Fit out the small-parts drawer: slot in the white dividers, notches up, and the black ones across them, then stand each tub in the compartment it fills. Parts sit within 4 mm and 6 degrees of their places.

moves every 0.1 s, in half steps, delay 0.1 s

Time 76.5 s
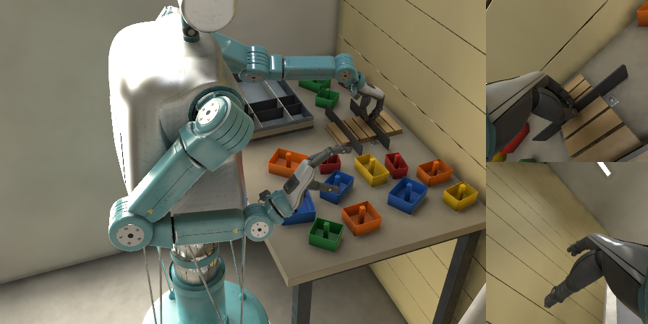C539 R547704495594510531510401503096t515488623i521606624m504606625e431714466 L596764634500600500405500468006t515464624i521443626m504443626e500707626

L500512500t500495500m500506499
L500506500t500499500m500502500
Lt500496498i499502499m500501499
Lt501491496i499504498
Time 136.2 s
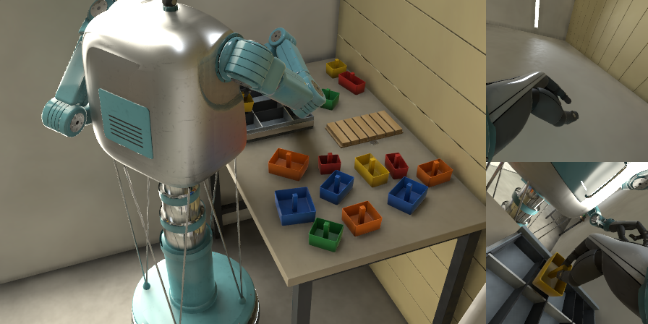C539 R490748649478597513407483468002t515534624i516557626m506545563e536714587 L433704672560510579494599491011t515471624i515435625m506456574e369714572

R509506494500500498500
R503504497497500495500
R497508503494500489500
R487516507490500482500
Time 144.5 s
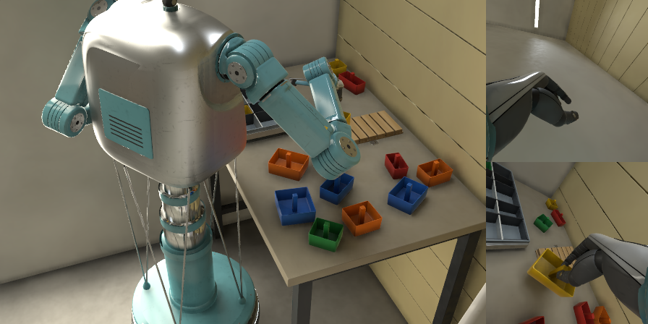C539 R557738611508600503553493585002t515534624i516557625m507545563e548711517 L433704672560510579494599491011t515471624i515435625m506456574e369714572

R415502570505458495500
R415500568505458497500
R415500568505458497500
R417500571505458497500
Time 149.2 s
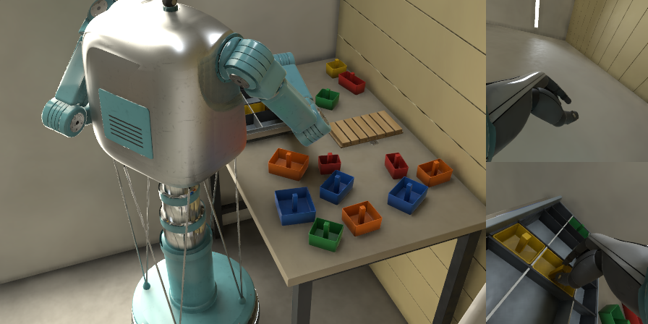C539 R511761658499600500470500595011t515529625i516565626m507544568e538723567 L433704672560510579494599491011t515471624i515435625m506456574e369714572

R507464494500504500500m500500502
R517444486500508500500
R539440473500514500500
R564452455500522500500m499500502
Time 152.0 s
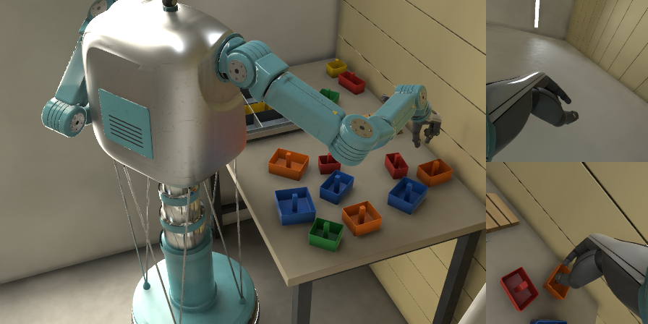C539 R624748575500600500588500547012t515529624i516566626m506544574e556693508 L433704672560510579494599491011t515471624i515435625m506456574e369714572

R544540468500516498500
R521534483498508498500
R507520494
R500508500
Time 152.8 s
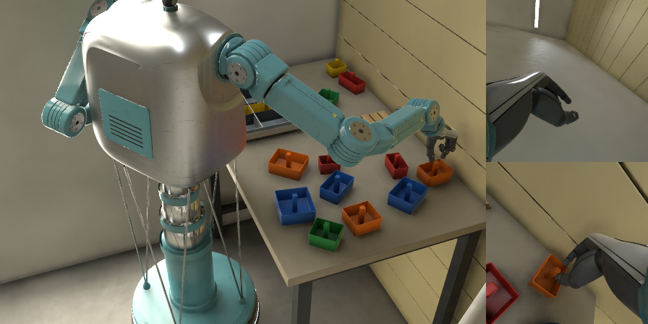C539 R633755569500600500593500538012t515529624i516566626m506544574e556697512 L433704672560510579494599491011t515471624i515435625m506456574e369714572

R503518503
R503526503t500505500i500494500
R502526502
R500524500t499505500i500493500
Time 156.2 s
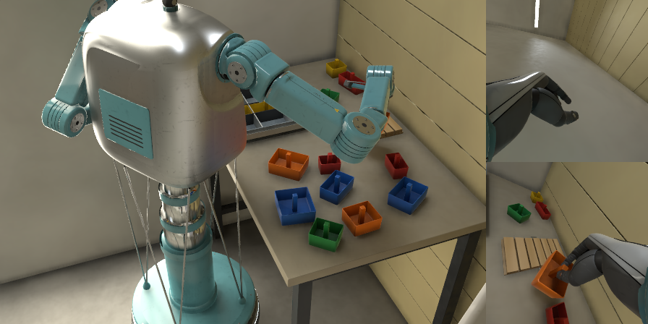C539 R591738604497600509549494587002t515534624i516557626m507544563e557693509 L433704672560510579494599491011t515471624i515435625m506456574e369714572

R417498568505462503500
R417498569505460505500
R419500569505460505500
R419500567505462505500
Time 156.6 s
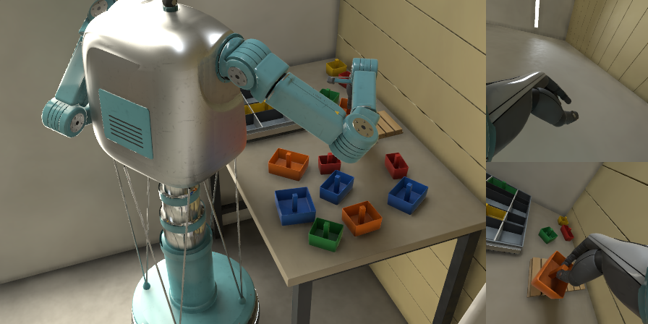C539 R573738619492599511523491597002t516534624i516558626m507545563e558700518 L433704672560510579494599491011t515471624i515435625m506456574e369714572

R417500568505462505500
R417500568505462505500
R417502569503462505500
R420506567503464505500
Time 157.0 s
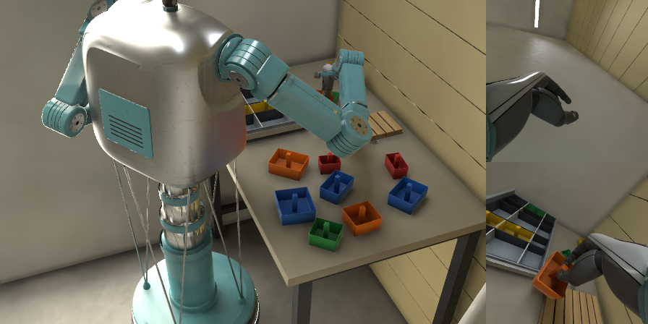C539 R555738633485598511495488599002t516534624i516558626m507545563e558707533 L433704672560510579494599491011t515471624i515435625m506456574e369714572

R427514561503466503500
R439520550503472503500
R462520531503482503500
R483518514500492502500
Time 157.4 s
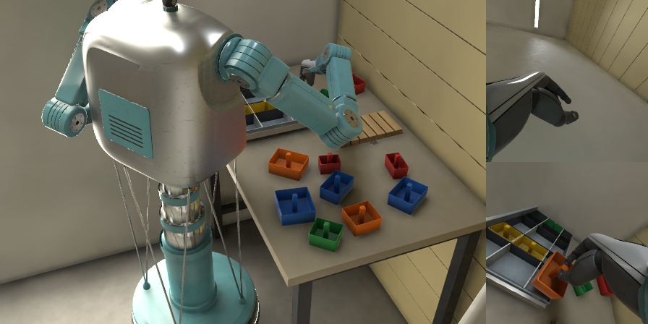C539 R541741645481598508473486595002t516534624i516558626m507545563e555712548 L433704672560511579494599491011t515471624i515435625m506456574e369714572

R495512505
hold
R500500500502500500500
hold
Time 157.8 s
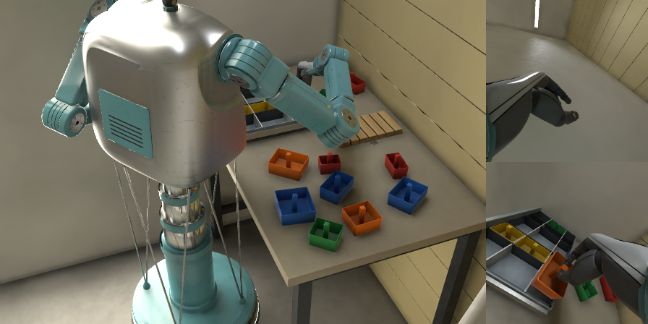C539 R539743647480598508471486595002t516534624i516558626m507545563e554713551 L433704672560510579494599491011t515471624i515435625m506456574e369714572

hold
hold
hold
R500514498498500498500
R500526498497500497500
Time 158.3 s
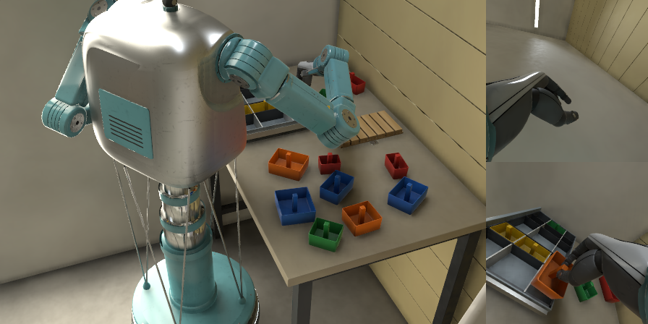C539 R539744646480598508471486595002t516534624i516558626m507545563e554714550 L433704672560510579494599491011t515471624i515435625m506456574e369714572

R498528500
R500524500
R507516496
R511506494
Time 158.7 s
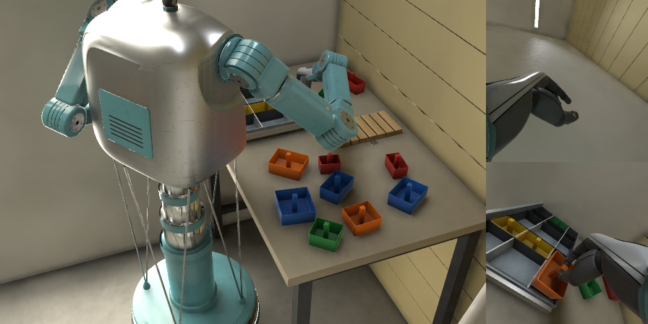C539 R539749646482598507470487595002t516534624i516558626m507545563e553715550 L433704672560510579494599491011t515471624i515435625m506456574e369714572

R505504497499500496500
R496508501496500491500
R489516505492500483500
R483526506491500477500
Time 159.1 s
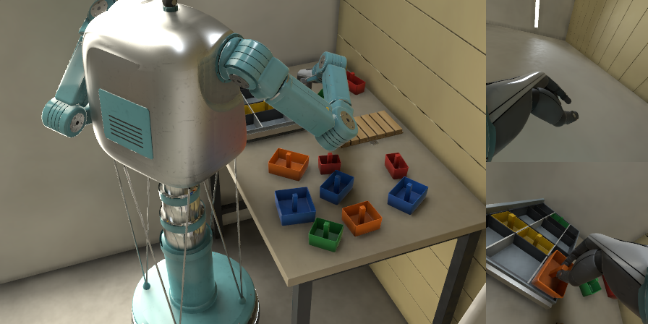C539 R540751646486599505470491595002t516535624i516558626m507545563e553715550 L433704672560510579494599491011t515471624i515435625m506456574e369714572

R481536508493500477500
R483542506494500481500
R490536502495500489500
R496526501
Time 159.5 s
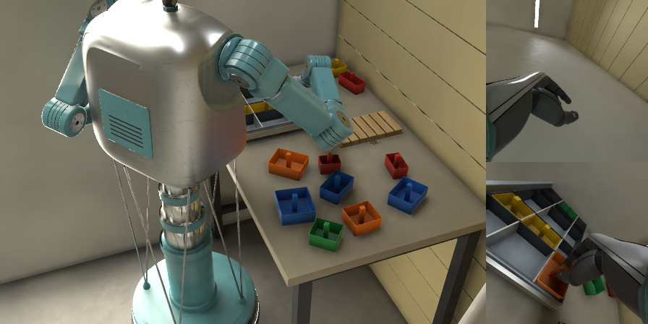C539 R537759647501600500469500595002t516535624i516558626m507545563e550717553 L433704672560510579494599491011t515471624i515435625m506456574e369714572

R500514500
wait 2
Rt501505498i501495498
R498498500t501500500i500499500
Rt500499500i500501500
Rt500499500i500502500
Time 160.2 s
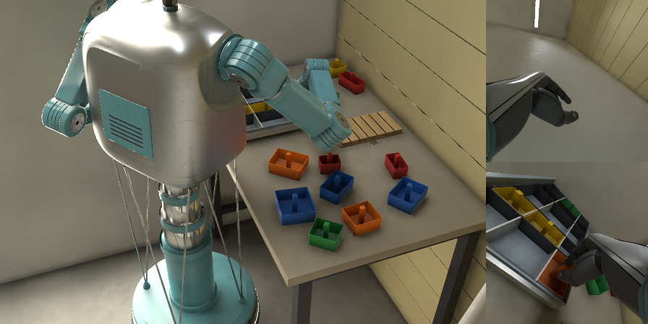C539 R537761647502600500469501595003t515534624i516558626m507545563e549718554 L433704672560510579494599491011t515471624i515435625m506456574e369714572

R500500500t500498500i500502500
Rt500498500i499503500
Rt500495500i499506500m500498503
Rt500497500m500499504
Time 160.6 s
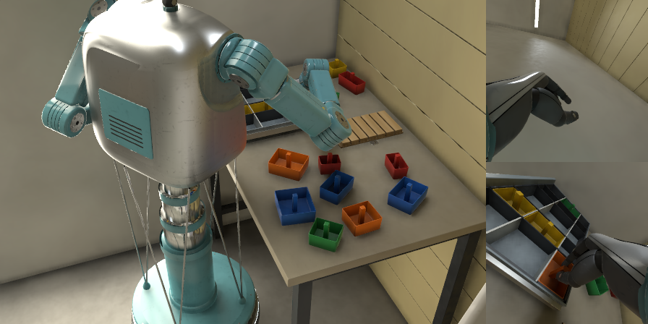C539 R537761647502600500469501595007t515531624i516561626m507545563e549718554 L433704672560510579494599491011t515471624i515435625m506456574e369714572

Rm500499508
R502498500
Rm500501504
Rm500500502
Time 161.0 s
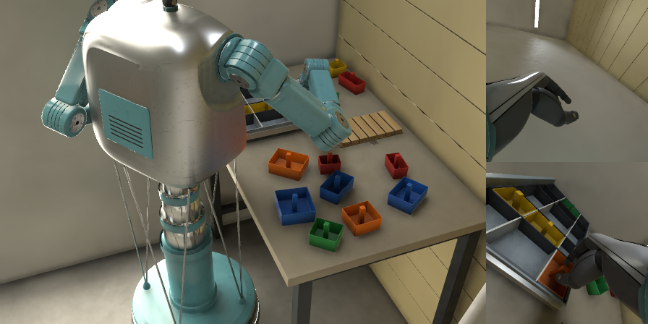C539 R537761647502600500469501595011t515528624i515566626m507543570e549718554 L433704672560510579494599491011t515471624i515435625m506456574e369714572

Ri500499499m499500502
hold
R500494500m500500502
R500484500
R509468494500504500500m500500501
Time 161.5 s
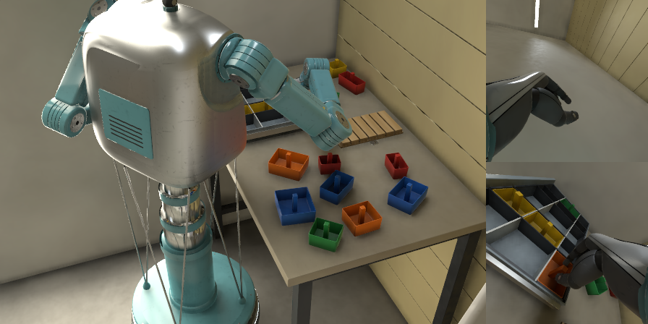C539 R537760647502600500469501595011t515528624i515565625m506543574e550717554 L433704672560510579494599491011t515471624i515435625m506456574e369714572

R522450481500514500500
R540446460500528500500
R562460439500544500500
R576478428500554500500
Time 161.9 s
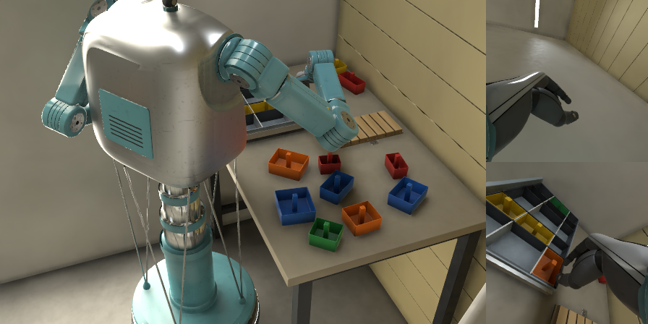C539 R543750641502600500484501599011t515528624i515565625m506543574e553715549 L433704672560510579494599491011t515471624i515435625m506456574e369714572

R581492423500556502500
R581498423500556502500
R581500423500556500500
R581500423500556500500
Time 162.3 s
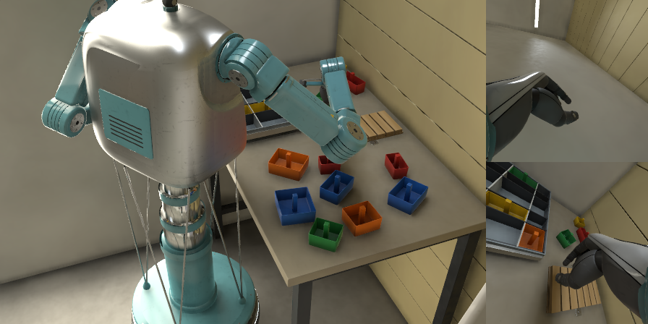C539 R560748624500600500525500597011t515528624i515565625m506543574e555711531 L433704672560510579494599491011t515471624i515435625m506456574e369714572

R581500423500558500500e491482441
R581500423498558500500
R581502423498556500500
R581502423500556500500
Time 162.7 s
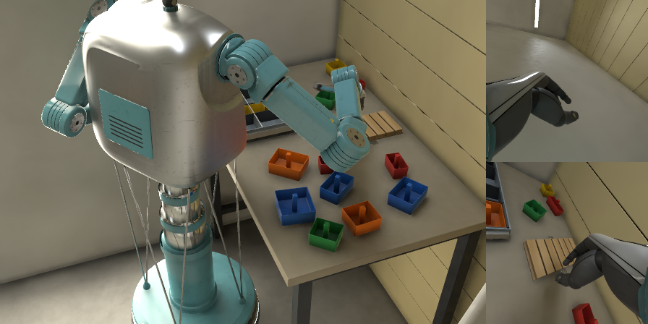C539 R578748608500600500562500578011t515528624i515565625m506543574e553706518 L433704672560510579494599491011t515471624i515435625m506456574e368714572

R581500423500558498500
R581502423500558498500
R579508423500556500500
R572518429500552500500
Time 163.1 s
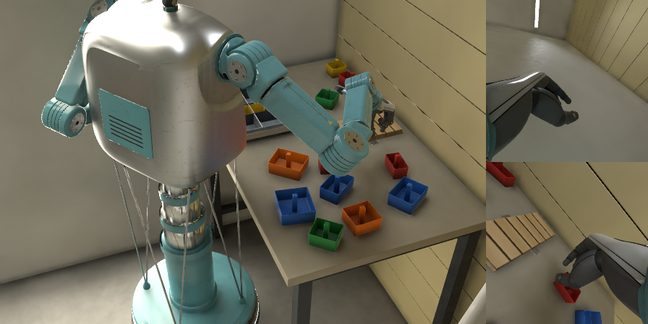C539 R595748591500600500589500546011t515528624i515565625m506543574e551703510 L433704672560510579494599491011t515471624i515435625m506456574e369714572

R564530439498544500500
R546532457498532498500
R524528478500518498500
R508518492
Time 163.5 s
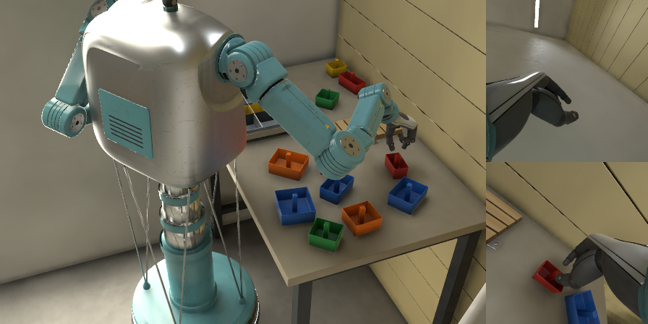C539 R607754580500600500598500518011t515528624i515565625m506543574e549705509 L433704672560510579494599491011t515471624i515435625m506456574e369714572

hold
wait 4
R498500500
hold
hold
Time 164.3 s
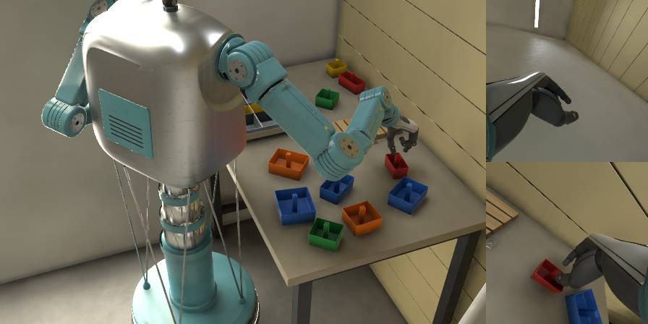C539 R607756579500600500598500517011t515528624i515565625m506543574e548706509 L433704672560510579494599491011t515471624i515435625m506456574e369714572

hold
R498512500
R496522499t500503500i500498500
R497526497t500505500i500496500
R500524498498500500500
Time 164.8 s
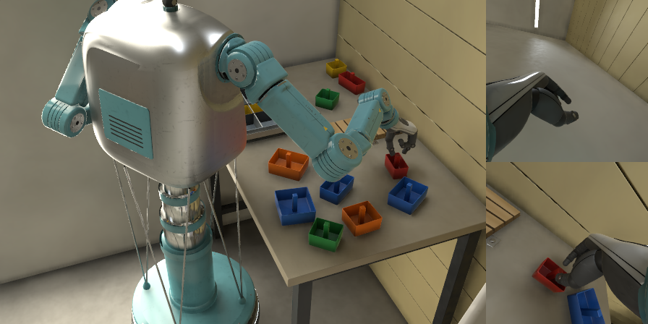C539 R607758579500600500598500517011t515529624i515565625m506543574e547707510 L433704672560510579494599491011t515471624i515435625m506456574e369714572

R500520500t500504500i500496500
R500512500t500504500i500496500
R500506500t500504500i501496500
Rt500500499i500499500
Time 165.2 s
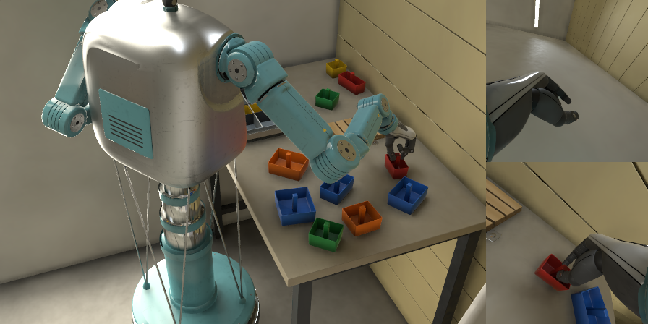C539 R607762579500600499598500517003t515534624i515560625m506543574e547709510 L433704672560510579494599491011t515471624i515435625m506456574e369714572

Rt500504499i500496499m500500499
Rt501508497i501492497m500500497
R500498500t501510497i502490496
R500488500m500500497
R500472500t501510497m500500497
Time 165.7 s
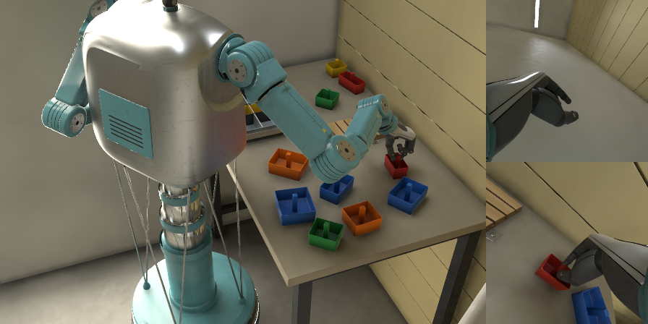C539 R606762579500600499598500517001t515535624i516559625m506544572e547709510 L433704672560510579494599491011t515471624i515435625m506456574e369714572

R498448500m500500497
R493424506502498500500m500500497e520466487
R478414519502492500500e522462489
R458416534502484500500m500500497
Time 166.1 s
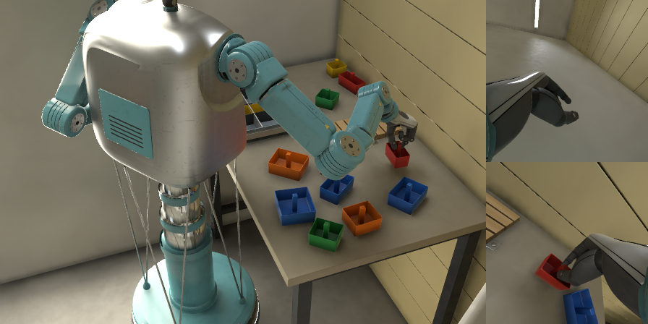C539 R606749580500600500598499519001t515535624i516559625m506544568e549705509 L433704672560510579494599491011t515471624i515435625m506456574e369714572

R439434548502476498500
R427456559503472497500m500500497
R420478567504470499500
R417494569504468499500
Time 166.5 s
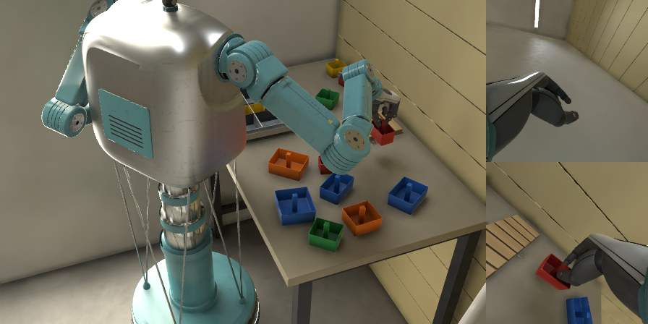C539 R592737591502600502593497536001t515535624i516559625m506544565e552701509 L433704672560510579494599491011t515471624i515435625m506456574e369714572

R417500569506468499500m500501498
R417500568506468499500
R417500568506468499500
R417500569506468499500
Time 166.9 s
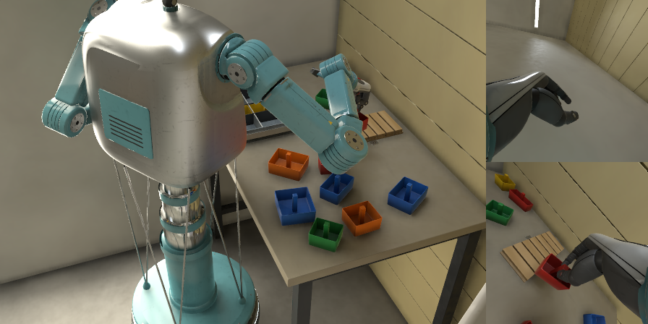C539 R574737606503600506582494556002t515535624i516559625m506545563e552706516 L433704672560510579494599491011t515471624i515435625m506456574e369714572

R417500569506468501500
R417500569506468501500
R417500568506468501500
R417500568506468501500
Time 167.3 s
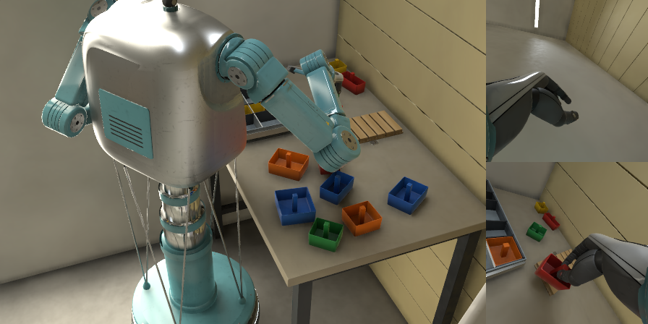C539 R557737621501599510567491574002t515535624i516559625m506545563e550714527 L433704672560510579494599491011t515471624i515435625m506456574e369714572

R417500569506468501500
R417500569506468501500
R419500567505466503500
R419498567505466503500e487512564
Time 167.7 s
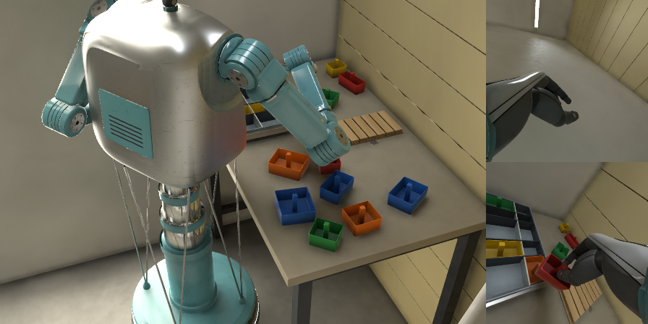C539 R539737636498599514548488587002t515535624i516559625m506545563e547720541 L433704672560510579494599491011t515471624i515435625m506456574e369714572

R419498569507468503500e484510565
R417500569507468503500e480508566
R417500569507468503500
R419500567505468503500
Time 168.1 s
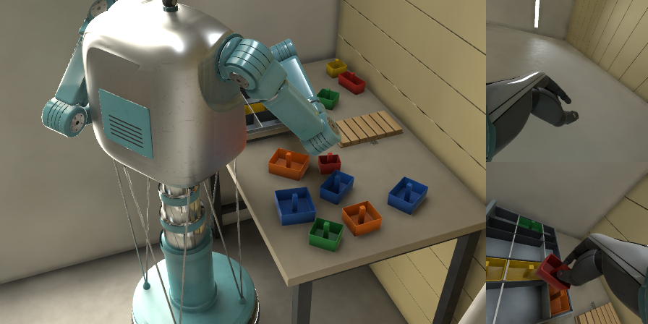C539 R521737651493598517525486596002t515535624i516559625m506545563e543723555 L433704672560510579494599491011t515471624i515435625m506456574e369714572

R419500567505468503500
R419498569505468503500
R417498569505468505500
R419500569505468505500
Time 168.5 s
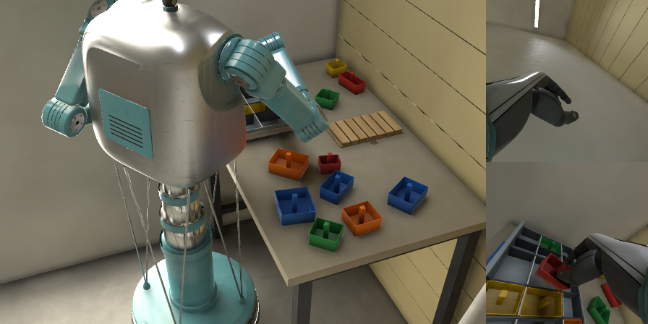C539 R503737666487598517502483598002t515535624i516559625m506545563e538722570 L433704672560510579494599491011t515471624i515435625m506456574e369714572

R419504569505468505500
R420510567505470505500
R429520561505474503500
R443526549503478503500t502510497i501491498
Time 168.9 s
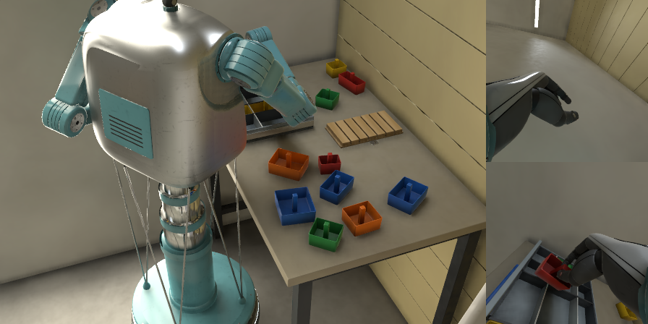C539 R486738680480597516480480596002t515535624i516559625m506545563e530719585 L433704672560510579494599491011t515471624i515435625m506456574e369714572

R466526530503486503500
R487522513502494502500
R497514503
hold
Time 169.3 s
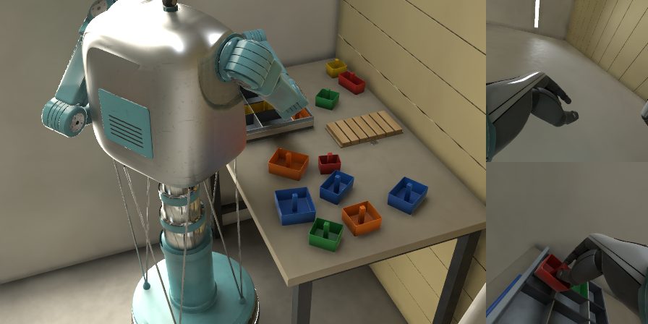C539 R479743686477596516472478594001t516536624i516559626m506545562e525717591 L433704672560510579494599491011t515471624i515435625m506456574e369714572

hold
hold
hold
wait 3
R500514498502498500500
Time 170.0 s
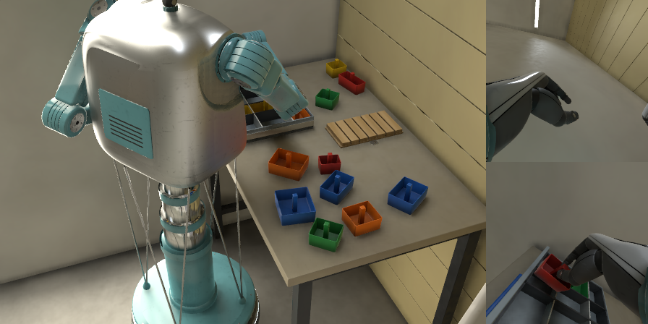C539 R479744686477596516472478594001t516536624i516559626m506545562e525718591 L433704672560510579494599491011t515471624i515435625m506456574e369714572

R499526496503496497500
R499530496
R500524498
R505516497
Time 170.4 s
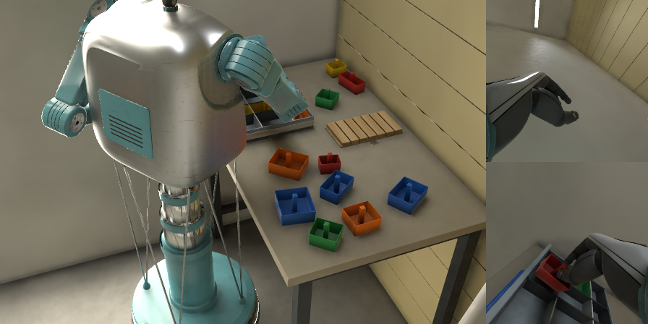C539 R479748686478596517470477593001t516536624i516559626m506545562e524719589 L433704672560510579494599491011t515471624i515435625m506456574e369714572

R509506496
R504502499497500497500
R495506503494500489500
R484516510487500480500
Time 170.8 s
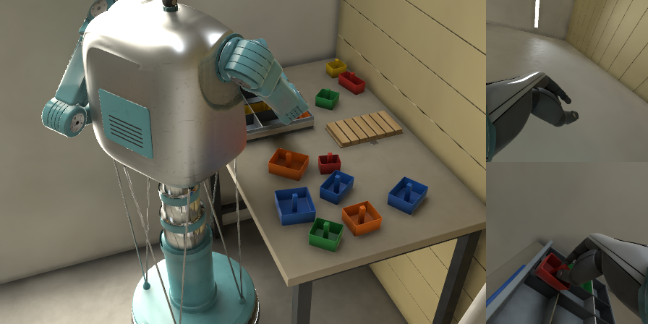C539 R480750685479596516470478593001t516536624i516559626m506545562e525719589 L433704672560510579494599491011t515471624i515435625m506456574e369714572

R478526513482500473500e478468548
R478536513482500473500e479460552
R484542510485500477500e478464542
R491536506e487478525
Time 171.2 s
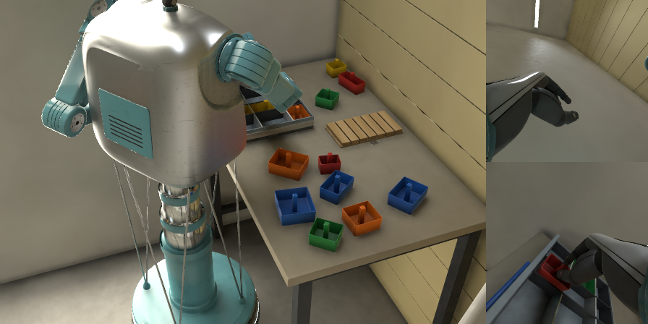C539 R477755687496600505468494594001t516536624i516559626m506545562e520713597 L433704672560510579494599491011t515471624i515435625m506456574e369714572

R497524503499500496500e498492511
R500512500
R500502500500500500500
hold
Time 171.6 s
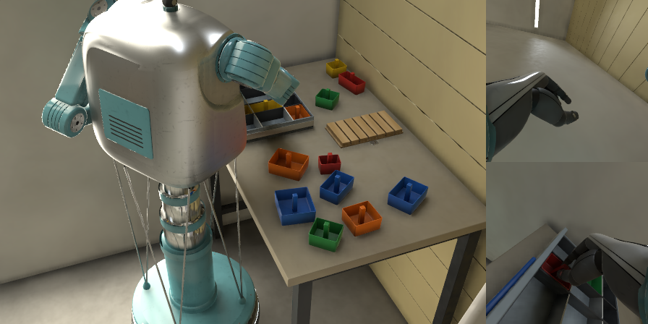C539 R476761688501600502467499595001t516536624i516559626m506545562e519711601 L433704672560510579494599491011t515471624i515435625m506456574e369714572

Rt501508497i502490496
Rt501506498i501492497
Rt500502499i500498499
R500498500t500501500i500501500e507492503
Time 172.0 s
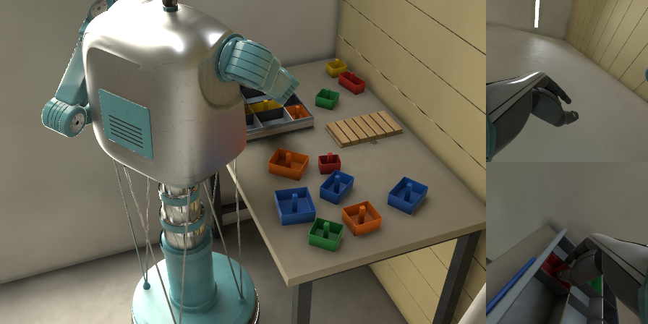C539 R476761688501600502467499595002t516535624i516559625m506545562e519711601 L433704672560510579494599491011t515471624i515435625m506456574e369714572

Rt500499500i500502500e507492505
R500498500t500498500i500502500
Rt500498500i499502500
Rt500496500i499504500m500500502
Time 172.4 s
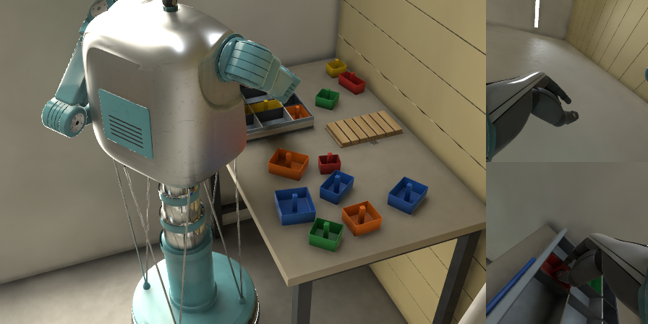C539 R476761688501600502467499595005t516533624i516561625m506545562e520710601 L433704672560510579494599491011t515471624i515435625m506456574e369714572

Rt500496500
R500498500m500499507
R500490500m500499504
R502476498t499499500m500499507e517484504
